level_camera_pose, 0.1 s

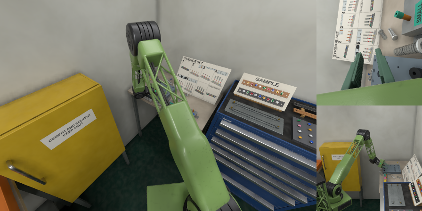R 72 633 847, 92 19 35, 1 86 -51, 29. Base. Head -5 44. Camera 741, 0 69 72, 100 0 0
R518658462592519535501586449029 B500500500 E500500

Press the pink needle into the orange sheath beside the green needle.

R515659466593524528485594469029
